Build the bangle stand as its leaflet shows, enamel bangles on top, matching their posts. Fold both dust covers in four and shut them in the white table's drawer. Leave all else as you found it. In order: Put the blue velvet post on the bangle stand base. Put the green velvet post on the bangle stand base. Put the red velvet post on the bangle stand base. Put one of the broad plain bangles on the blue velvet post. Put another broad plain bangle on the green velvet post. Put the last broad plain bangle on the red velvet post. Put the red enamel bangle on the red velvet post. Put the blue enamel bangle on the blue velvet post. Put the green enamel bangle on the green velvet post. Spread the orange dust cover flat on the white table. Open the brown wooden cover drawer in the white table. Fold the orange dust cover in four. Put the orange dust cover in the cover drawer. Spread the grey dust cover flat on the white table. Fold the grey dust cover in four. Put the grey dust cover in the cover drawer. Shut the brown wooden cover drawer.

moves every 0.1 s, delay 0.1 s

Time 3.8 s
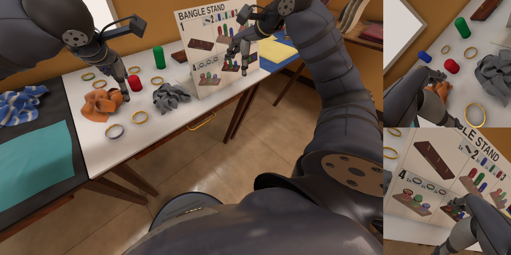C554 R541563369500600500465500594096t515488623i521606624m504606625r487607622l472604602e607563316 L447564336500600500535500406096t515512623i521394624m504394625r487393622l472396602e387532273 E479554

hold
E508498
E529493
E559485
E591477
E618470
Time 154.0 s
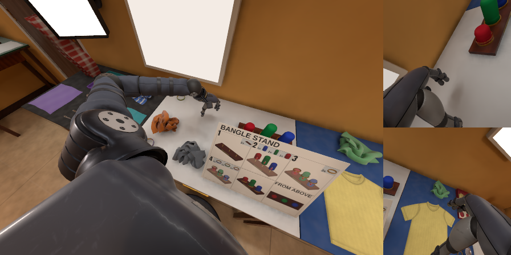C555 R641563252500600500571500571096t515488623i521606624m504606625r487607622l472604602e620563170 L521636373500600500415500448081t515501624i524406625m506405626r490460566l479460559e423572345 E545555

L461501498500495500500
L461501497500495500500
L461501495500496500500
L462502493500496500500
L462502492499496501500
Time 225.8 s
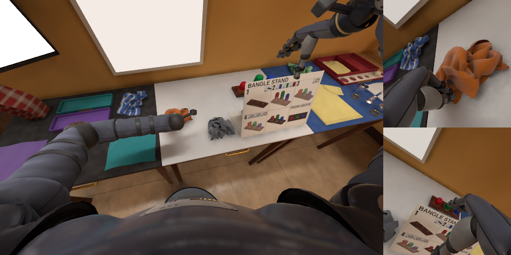C558 R580562351500600500495500600096t515488623i521606624m504606625r487607622l472604602e627562281 L472654348500600500552500415000t515453624i524454624m506454625r490457556l478458551e410591300 E497558

L493486494500511500500
L491489492500510500500
L489492490500508500500t500504500i500496501m500496500r500501503l501501502
L488493489500507500500r500502506l501502505e481489493
L487495490500507500500r500502507l501502506
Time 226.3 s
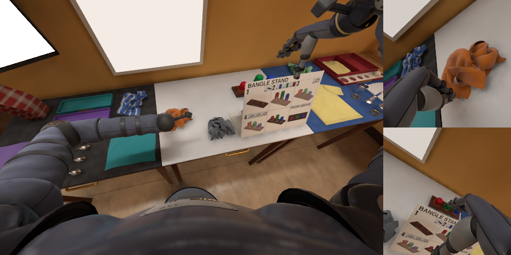C558 R580562351500600500495500600096t515488623i521606624m504606625r487607622l472604602e627562281 L467649343500600500537500407000t515454624i525450625m506451625r490459559l479460553e399585296 E497558

L488497491499506500500t502487494i498506497m499505497r500500502l500500502
L490498492499504500500t502484493i497508497m499506497r500500497l500499498
L493498494500503500500t502491495i498505498m499503498r500500497
L496500496t501501499i499500500m500499501r500500497l500499498
Lt501502500i500499500m500498501r499499498l500499498
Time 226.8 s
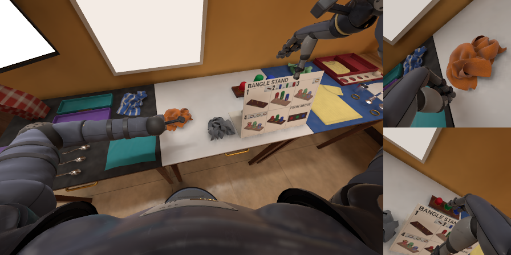C558 R580563351500600500495500600096t515488623i521606624m504606625r487607622l472604602e627563281 L462647339500600500529500404000t515453622i524450625m504452624r490459559l479459553e393583293 E497558

Lt501501500r499499499l500500499
Lr500499501l501500501
Lr500500502l501501502
Lt500502500i501498501m499498501
Lt500512502i502484503m500492503r500502504
Lt499533504i503468503m498471506r500503527l502505513
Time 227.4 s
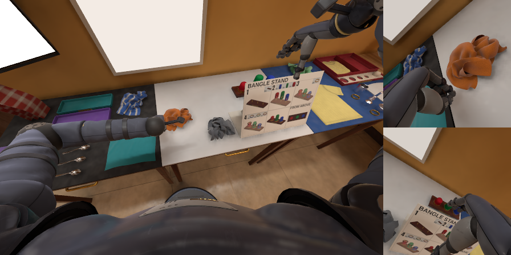C558 R580563351500600500495500600096t515488623i521606624m504606625r487607622l472604602e627563281 L462648339500600500530500404000t516457623i526444627m504448626r490459560l479460554e393583292 E497558

Lt500544503i499456500m500455504r497477556l501497538
Lt500546498i497466497m499458499r494445557l496466552
Li497478496r497440534l493434535
Lt500516496i496488496m500490497r501460507l494444511
R500500500 Li497491497m500492497r502484499l495472496
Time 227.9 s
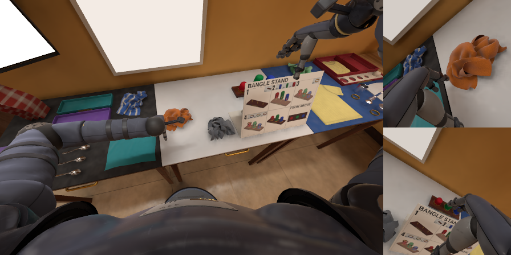C558 R580563351500600500495500600096t515488623i521606624m504606625r487607622l472604602e627563281 L462648339500600500529500404096t515511623i524399626m503399627r487404623l474407608e393583292 E497558

Lt500502500m501494498r501489498l499491496
L498498500500501500500t500488502i499504501m501502499r500503499l499505502
L491494499500503500500t500481502i499511500m501511499r500509499l499505502
L482490497500505500500m500511500r500511500l500509503
L474486495500508500500t500489500i500507499m500512500r500511500l500505502
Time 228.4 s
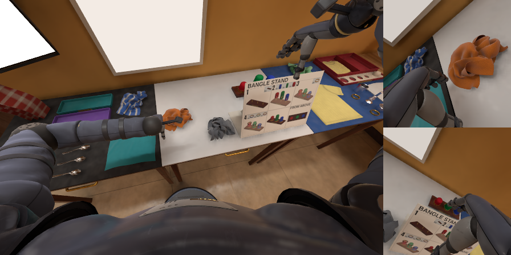C558 R580563351500600500495500600096t515488623i521606624m504606625r487607622l472604602e626563281 L458645338500600500525500403076t515496625i521408626m504404625r488406622l473409608e388580290 E497558

L469483495500510499500i500507499m500511500r500505500l500503501
L467482495500510500500t500491500i500503500m500503500r500504500l500500501e467475472
L468482495500510500500t500499500i501500500m500501500e471475471
L472484495500510500500i500502500m500502500r500502500l500501500e476478471
L476486496500508500500l500499499
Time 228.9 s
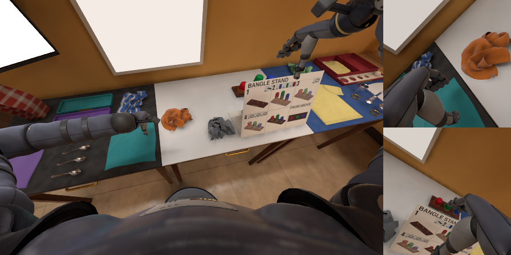C558 R580562351500600500495500600096t515488623i521606624m504606625r487607622l472604602e627562281 L441636336500600500506500400063t515490624i521412625m504412625r488413622l473413610e372568274 E497558

L482490497500506500500t500502500l499497499
L488493498500504500500l499497499
L494497499
Ll499497499
Ll499497499
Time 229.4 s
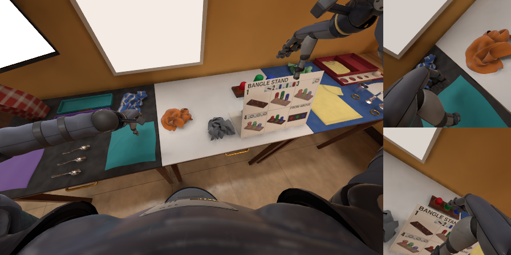C558 R580563351500600500495500600096t515488623i521606624m504606625r487607622l472604602e627563281 L435632335500600500500500400062t515492624i521414625m504414625r488414622l473414610e368564268 E497558

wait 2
R498500500500500501500 Ll500497499
R494501500500500503500
R489502500499500506500
R484503500498500508500e499499502
R479503499498500511500e500499500 Ll499497499
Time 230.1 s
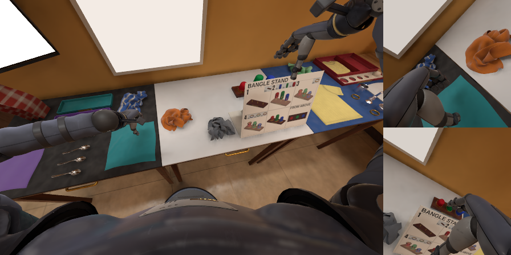C558 R576563351493600499495501600096t515488623i521606624m504606625r487607622l472604602e626563282 L435632335500600500500500400062t515492624i521414625m504414625r488414622l473414610e368564268 E497558

R475502498497501514500e500502500
R470503497495501517500e498503503
R465502496494501520500e498504503
R461500494492502522500e498502503
R459498491489503525500e498502502
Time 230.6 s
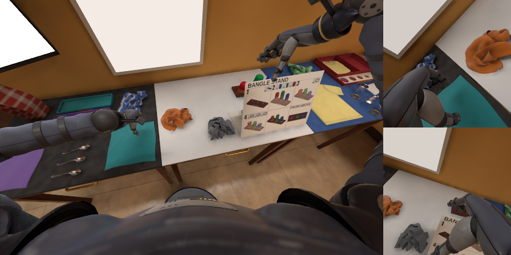C558 R558564349463592491495508600096t515488623i521606624m504606625r487607622l472604602e625564283 L435632335500600500500500400062t515492624i521414625m504414625r488414622l473414610e368564268 E497558

R457496489486504527500e498503502
R456493487482505529500e498504502
R456489485478506530500e497505503
R457485485474506531500e498503503
R459481485470507532500e497505503
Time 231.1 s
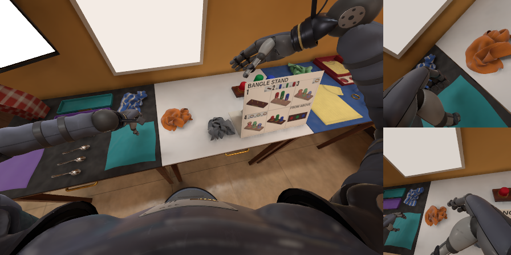C558 R532559342420553471492538592096t515488623i521606624m504606625r487607622l472604602e624566285 L435632335500600500500500400062t515492624i521414625m504414625r488414622l473414610e368564268 E497558

R463477487465508532500e496505504
R468475489460507532500e497504503
R473474493456507531500e496505504
R477474498452507530500e496505504
R481476504448506529500e496505504
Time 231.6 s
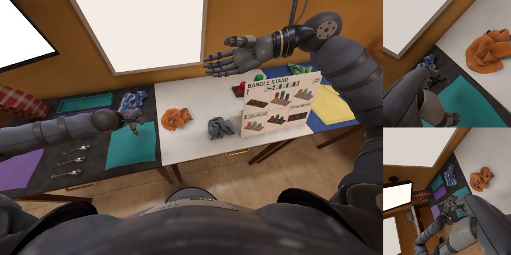C558 R513542336407475475465581547096t515488623i521606624m504606625r487607622l472604602e621568288 L435632335500600500500500400062t515492624i521414625m504414625r488414622l473414610e368564268 E497558

R486480511444505528500e495506504
R490485517441504527500e495506504
R493490522438503526500e495505505
R496496527436503526500e495505505
R497503531435503527500e494504506
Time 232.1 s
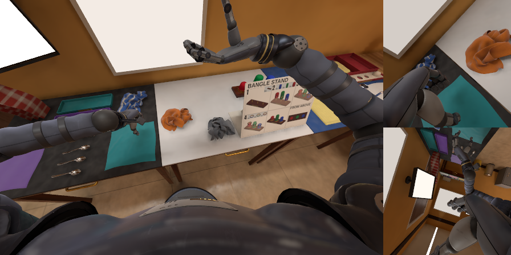C558 R508532348434438542425555464096t515488623i521606624m504606625r487607622l472604602e618571290 L435632335500600500500500400062t515492624i521414625m504414625r488414622l473414610e368564268 E497558

R499510534435504527500
R501514535437506526500
R502517532442508525500
R503519528448510522500
R505519523453511519500
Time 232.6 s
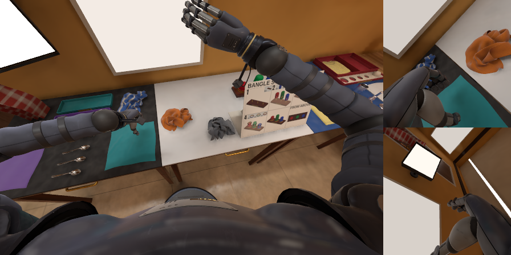C558 R509541368462499592416458465096t515488623i521606624m504606625r487607622l472604602e615570295 L435632335500600500500500400062t515492624i521414625m504414625r488414622l473414610e368564268 E497558

R506518518458512515500
R507518513462513512500
R507517507465514510500e493489510
R507518501468514507500e494487509
R506519496470513505500e495488508
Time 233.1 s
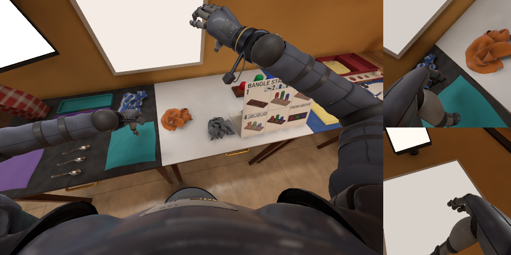C558 R513554375476559577431434529096t515488623i521606624m504606625r487607622l472604602e611565300 L435632335500600500500500400062t515492624i521414625m504414625r488414622l473414610e368564268 E497558

R506518492472512504500e494487508
R507517489473512502500
R507516486475512500500
R507515483477511499500
R508513482480510499500
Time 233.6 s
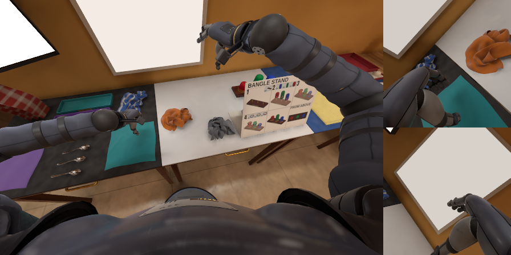C558 R517565368486590542447458573096t515488623i521606624m504606625r487607622l472604602e608559304 L435632335500600500500500400062t515492624i521414625m504414625r488414622l473414610e368564268 E497558

R508510482482510498500e497489504
R507508482483509497500e495486505
R507507483485507496500
R506505485488506496500 L500500500
R506504487490505497500
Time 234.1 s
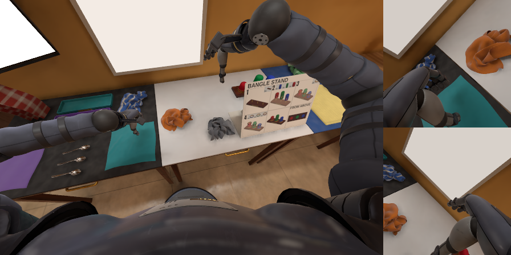C558 R521571357495599512460487590096t515488623i521606624m504606625r487607622l472604602e606555306 L435633335500600500500500400062t515492624i521414625m504414625r488414622l473414610e368564268 E497558

R505502489492505497500
R504501491494504498500
R503501493496502498500
R502501496498501499500
hold
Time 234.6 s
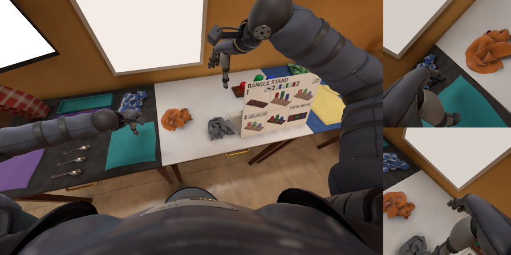C558 R524573351500600501466499594096t515488623i521606624m504606625r487607622l472604602e605553307 L435633335500600500500500400062t515492624i521414625m504414625r488414622l473414610e368564268 E497558

hold
R497508497t500503501i500497501m500497500r500497500l500498501
R493517493502499501500t500511501i500489501m500488500r500488500l500491504
R489525489504499501500t500512501i500489501m500488500r500488500
R487531488504499501500t500512500i500488500m500488500r500488500
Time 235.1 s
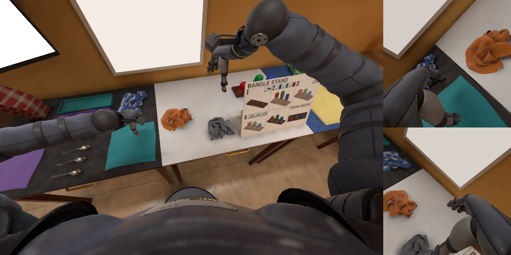C558 R522578349499600502465497594088t515495625i521598626m504599625r488599622l472599605e606557307 L435633335500600500500500400062t515492624i521414625m504414625r488414622l473414610e368564268 E497558

R486533488504499502500t500511500i500489500m500488500r500488500l501493503
R485534489505499502500t500512500i500489500m500488500r500488500l501486503
R484534490505499502500t500502500i500500499m500497500r500495500l500491503e495519500
R484534491505499502500t500513500i500496500m500498500r500496500l500494501e494518500
R484534494505499502500t500502500m500497500r500497500l500497500
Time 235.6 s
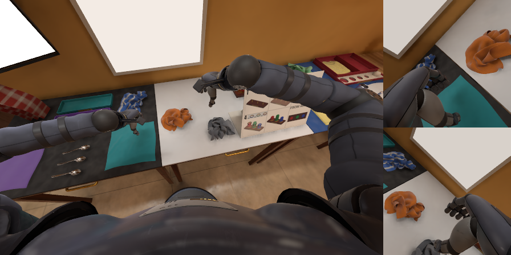C558 R513596344496599511464488592061t515509624i521586625m504585625r488584622l472585609e603567306 L435632335500600500500500400062t515492624i521414625m504414625r488414622l473414610e368564268 E497558

R484534495504499502500t500503500i500494500m500495500r500496500
R484535497504499502500t500501500i500498500m500499500
R484535499505499502500t501519497i500491499m500496499
R483534500505499502500t500501500i500498500m500498500
R482534501505499502500e488523497
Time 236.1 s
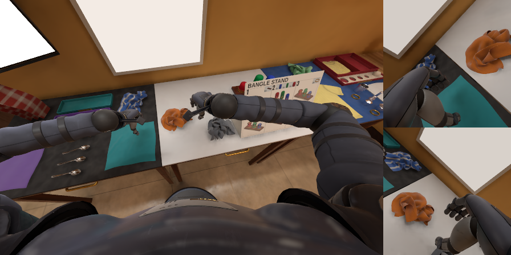C558 R504616342492598520463479590041t516523624i521577625m504580625r488580622l473582609e597582305 L435632335500600500500500400062t515492624i521414625m504414625r488414622l473414610e368564268 E497558

R482534501505499502500e487521497
R482534502505499503500e486522496
R482533503505499503500i500501500e485522495
R482532504505499502500e484521495
R483530505504500502500e484519495
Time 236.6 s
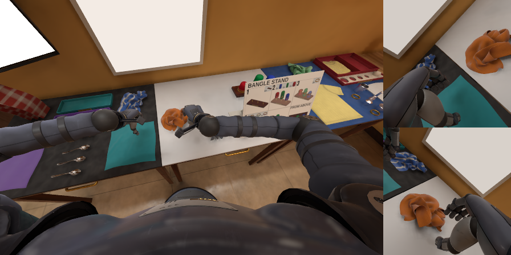C558 R493634344487595528462469587049t515515625i521579625m504579625r488580622l473582609e589593303 L435632335500600500500500400062t515492624i521414625m504414625r488414622l473414610e368564268 E497558

R485527505504500502500
R489519504503499501500
R493512503502499501500
R496506501
hold
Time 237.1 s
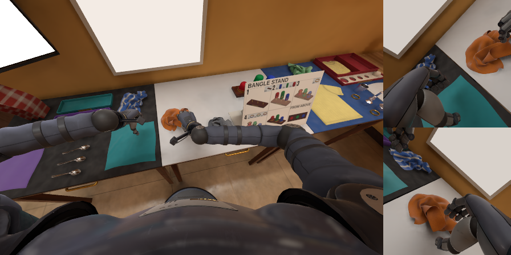C558 R487646346485593533462463585050t515514625i521579625m504579625r488580622l473582609e584599301 L435632335500600500500500400062t515492624i521414625m504414625r488414622l473414610e368564268 E497558

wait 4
R501499501
hold
hold
hold
R500503500503501501500
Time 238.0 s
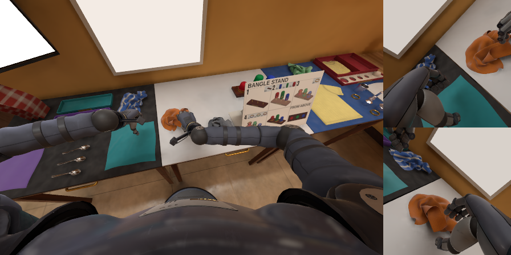C558 R487645347485593534462463585050t515514625i521579625m504579625r488580622l473582609e584599301 L435632335500600500500500400062t515492624i521414625m504414625r488414622l473414610e368564268 E497558

R500506499505501502500
R500509499507500503500
R500510500509500504500
R500510499510501504500e500512489
R500509499510501504500e498511489
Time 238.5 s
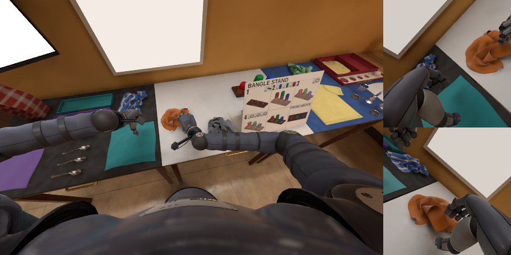C558 R487649347481587545465451580050t515514625i521579625m504579625r488580622l473582609e584605296 L435632335500600500500500400062t515492624i521414625m504414625r488414622l473414610e368564268 E497558

R499508501510501505500e498511489
R499508501510501505500
R499506500510501504500
R498504502510500504500
R496504506506500503500
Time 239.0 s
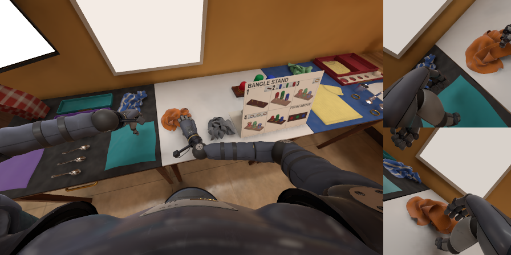C558 R486653348475575561471434569050t515514625i521579625m504579625r488580622l473582609e582611290 L435632335500600500500500400062t515492624i521414625m504414625r488414622l473414610e368564268 E497558

R495503511502500501500
R495501513
R495500512
R497500509
R498499506
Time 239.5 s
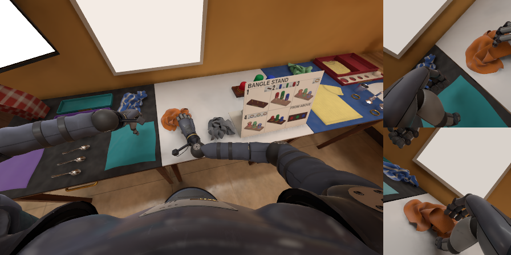C558 R483654354473572564472431567050t515514625i521579625m504579625r488580622l473582609e579611292 L435632335500600500500500400062t515492624i521414625m504414625r488414622l473414610e368564268 E497558

R499499503
hold
R500500500
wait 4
R499500499
hold
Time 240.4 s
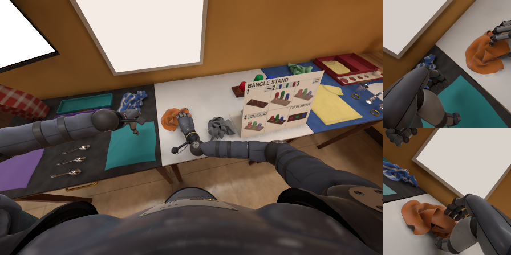C558 R483654355473572564472431567050t515514625i521579625m504579625r488580622l473582609e578611292 L435632335500600500500500400062t515492624i521414625m504414625r488414622l473414610e368564268 E497558

hold
hold
R501499500t500505500i500495500m500495500r500495500l500495500
hold
R500498500t500505500i500495500m500495500r500495500l500495500
R500497500t500504500i500495500m500495500r500495500l500495500
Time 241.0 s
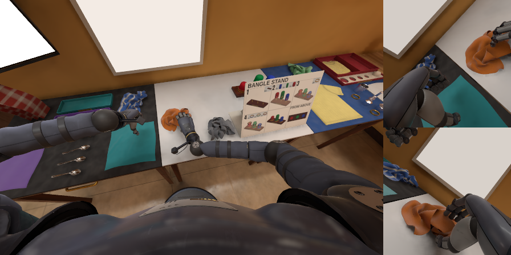C558 R483653355473572564472431567040t515519625i521575625m504574625r488575622l472577609e578611292 L435632335500600500500500400062t515492624i521414625m504414625r488414622l473414610e368564268 E497558

Rt500504500i500495500m500495500r500495500l500495500
R500498500t500505500i500495500m500495500r500495500l500495500e500498503
Rt500505500i500495500m500495500r500495500l500495500e500498503
Rt500505500i500495500m500495500r500495500l500495500
Rt500505500i500495500m500495500r500495500l500495500
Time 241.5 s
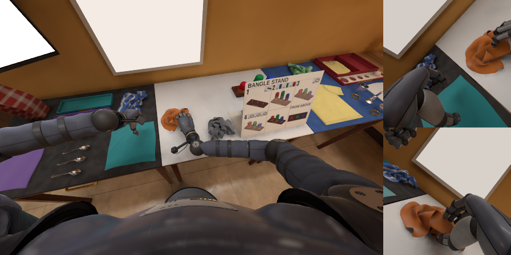C558 R483652355473572564472431567026t515525625i521567625m504567625r488567622l472569609e578610293 L435632335500600500500500400062t515492624i521414625m504414625r488414622l473414610e368564268 E497558

Rt500505500i500495500m500495500r500495500l500495500
Rt500505500i500495500m500495500r500495500l500495500
Rt500505500i500495500m500495500r500495500l500495500
Rt500506500i500495500m500495500r500495500l500495500
Rt500506500i500495500m500494500r500494500l500495500
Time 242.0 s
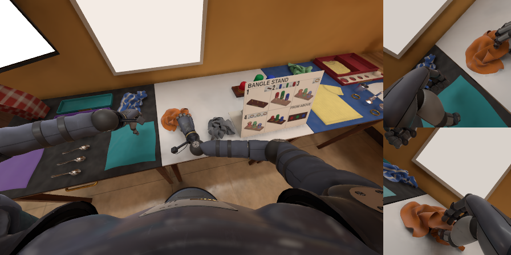C558 R483652355473572564472431567011t515533625i521559626m504559626r488560622l472561609e578610293 L435632335500600500500500400062t515492624i521414625m504414625r488414622l473414610e368564268 E497558

Rt500506500i500495500m500494500r500494500l500495500
Rt499506500i500494500m500494500r500494500l500495500
Rt499506500i500494500m500494500r500494500l501494500
Rt499507499i500494499m500494499r500494500l501494500
Rt500509499i500493498m500493499r500495500l501494500
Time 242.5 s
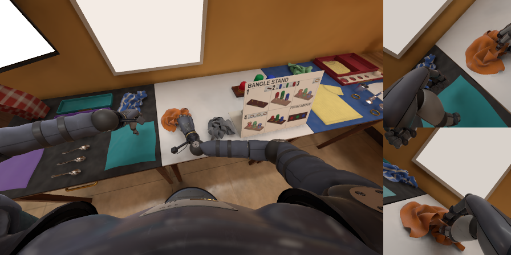C558 R483652355473572564472431567001t515537626i521553627m504552627r488550622l472553609e578610293 L435632335500600500500500400062t515492624i521414625m504414625r488414622l473414610e368564268 E497558

Rt500508497i500495498m500497498
Rt501521492i499489496m501494496
Rt504536482i497480491m501489493
Rt506547473i496473487m501485492
Rt506547473
